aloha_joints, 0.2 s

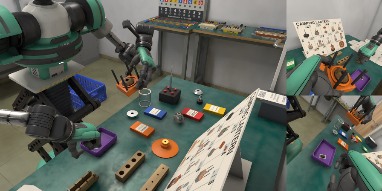R joints 74 73 -79 104 117 -60 -67, 441 -237 60, 1 4 -100, 8 100 4, 8, tips 18 31 106, 18 63 108, 6 44 73, -10 40 66, -21 39 59. L joints 32 31 -21 126 62 -78 40, 435 26 185, -21 -60 -77, -93 36 -3, 71, tips 15 -5 125, 23 -91 127, 6 -91 125, -10 -43 56, -22 -42 51. Torso joints 236. Base. Camera 862 -562 561, -47 72 -52, 84 54 -1
[0.554, 0.541, -0.358, 2.194, 1.076, -1.357, 0.699, 0.73, 0.015, -0.005, 0.125, 0.023, -0.091, 0.127, 0.006, -0.091, 0.125, -0.010, -0.043, 0.056, -0.022, -0.042, 0.051, 1.297, 1.268, -1.387, 1.808, 2.036, -1.051, -1.178, 0.08, 0.018, 0.031, 0.106, 0.018, 0.063, 0.108, 0.006, 0.044, 0.073, -0.010, 0.040, 0.066, -0.021, 0.039, 0.059, 0.236, 0.000, 0.000, 0.000]

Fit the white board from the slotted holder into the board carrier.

[0.659, 0.487, -0.543, 2.191, 0.896, -1.409, 0.734, 0.58, 0.016, -0.030, 0.123, 0.022, -0.078, 0.127, 0.006, -0.078, 0.123, -0.010, -0.043, 0.056, -0.021, -0.041, 0.052, 1.297, 1.269, -1.375, 1.635, 2.130, -1.127, -1.339, 0.09, 0.018, 0.030, 0.106, 0.017, 0.062, 0.108, 0.006, 0.044, 0.074, -0.010, 0.041, 0.066, -0.021, 0.038, 0.059, 0.236, 0.000, 0.000, 0.000]
